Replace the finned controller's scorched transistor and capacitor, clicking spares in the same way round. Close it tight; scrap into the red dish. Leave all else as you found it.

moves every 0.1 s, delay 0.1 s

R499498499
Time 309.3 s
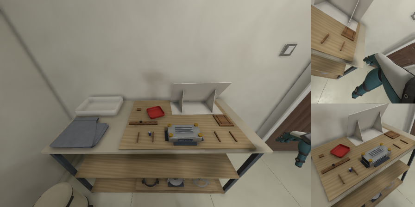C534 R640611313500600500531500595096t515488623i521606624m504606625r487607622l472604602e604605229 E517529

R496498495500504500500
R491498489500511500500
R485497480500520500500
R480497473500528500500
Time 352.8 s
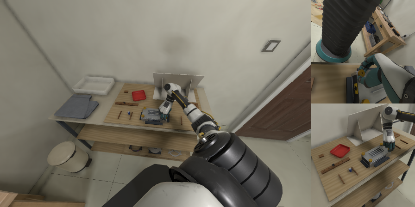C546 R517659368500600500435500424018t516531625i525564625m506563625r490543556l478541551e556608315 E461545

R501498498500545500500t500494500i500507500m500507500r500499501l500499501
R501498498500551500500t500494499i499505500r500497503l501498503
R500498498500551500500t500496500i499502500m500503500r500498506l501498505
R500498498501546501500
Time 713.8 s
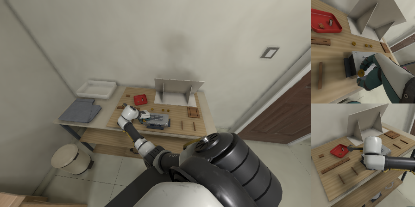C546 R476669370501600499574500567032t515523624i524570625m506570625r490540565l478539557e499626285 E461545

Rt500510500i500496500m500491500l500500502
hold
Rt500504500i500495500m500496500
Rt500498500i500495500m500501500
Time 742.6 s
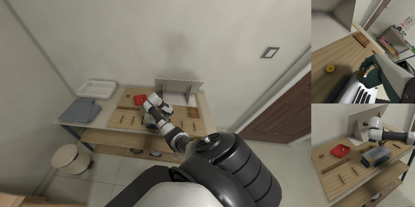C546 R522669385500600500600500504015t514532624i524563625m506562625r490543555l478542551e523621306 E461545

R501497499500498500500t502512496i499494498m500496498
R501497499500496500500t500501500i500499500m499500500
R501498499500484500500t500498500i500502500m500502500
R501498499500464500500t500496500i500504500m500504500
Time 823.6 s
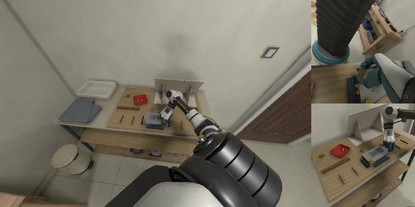C546 R519669364501600500427500432019t514530625i524563625m507564625r490540566l479539560e559610311 E461545

R500498498500551500500t504529488i497484495m499486494
R500498499500553500500t505531487i497482494m500484493r500500497l501500497
R500498499501549500500i497482493m500483492r500500497
R500498499501543501500t506529487m499484493l501501498
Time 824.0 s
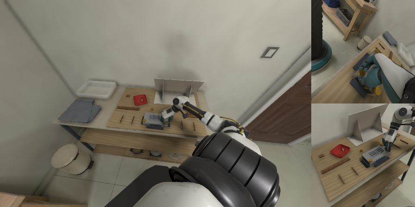C546 R519670365502600499400501494014t513533624i524561625m506563625r490540562l479539556e579602303 E461545

R499498499501538501500t505526489i497484494m499486494r500500497l500500498
R499498499501537500500t505522491i497487495m499488495l500500498
R499498499501536500500t505519493i497488496m500490496r500501497l500500498
R499498499501536500500t505517494i496489496m500491496l500501498
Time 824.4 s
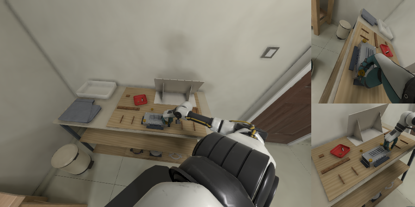C546 R519670364501600499411501545014t513533624i525561625m505563625r490540559l479539554e589597296 E461545

R499498499501538500500t504515495i497490497m501492497
R498498499501543499500t504514495r499501498l500501499
R499498499501547499500l500501499
R499498499500552499500r500501499
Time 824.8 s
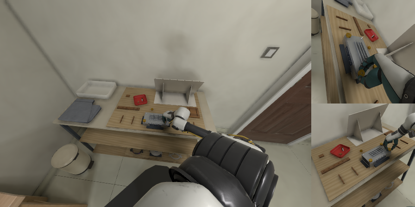C546 R519669364500600500447500585015t515532624i525562626m506563625r490542557l478541552e586607285 E461545

R499498499500556500500t503517494i497488495m500491496r500502499l500501499
R498498499500558499500t503519494i497486495m499490496
R498498499500558499500t503520493
R499498500500557498500t503522492i497485495m499489496
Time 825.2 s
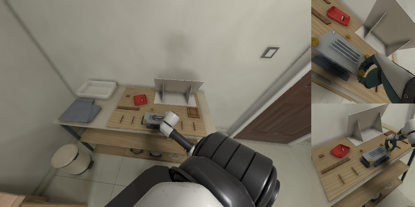C546 R519669364499600500520500598015t515532624i525562625m506562625r490543556l478542551e564626274 E461545

R499498500500558499500
R499498500500558499500m500491496
R499498499500555499500t502518494i497489496m501493497
R499498499499536499500t502517494m501494497
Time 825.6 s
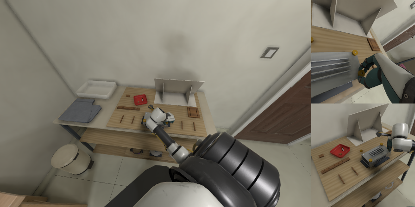C546 R519670365500600500584500554014t515532624i525561625m505561625r490543556l478542551e539633279 E461545

hold
Rt502510497i498493498m500496498
R500497498500500500500
Rt503512497i498492498
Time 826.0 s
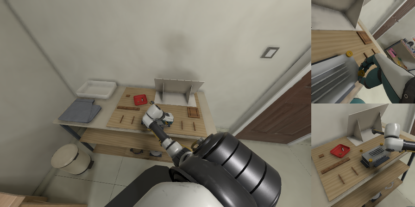C546 R519670364500600500594500535016t515531624i525561626m506562625r490543556l478542551e532632284 E461545

Rt502514496i497491497m500495498
R499498499500499500500t501507498i499495498m500497499
R500498499500497500500t499500500i501500500m500499500
R500498499500484500500t500498500i500502500m500502500
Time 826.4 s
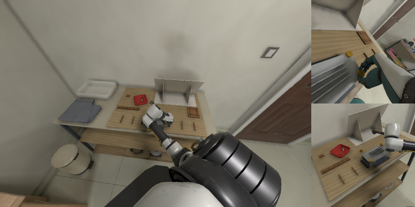C546 R519669364500600500594500535016t515531624i525562626m506562625r490543556l478542551e531632284 E461545

R500498499500463500500t500496500i500504500m500504500
R500498499500448500500t500494500i500508500m500507500r500499502l500499501
R500498498500442500500t500493500i499507500m500506500r500496504l501497503
R500498498500441500500t500497500i499504500m500503500r500499505l500499504
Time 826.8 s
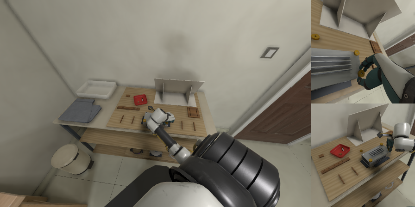C546 R520669365501600499564500577028t515525624i525568626m506568625r490543557l478541551e541632278 E461545

R500499499500441501500i499500500r500499503l500499503
R499499499500441501500r500501504l501499505
R499499499500440501500r500500504
R499498499500443501500l501500504
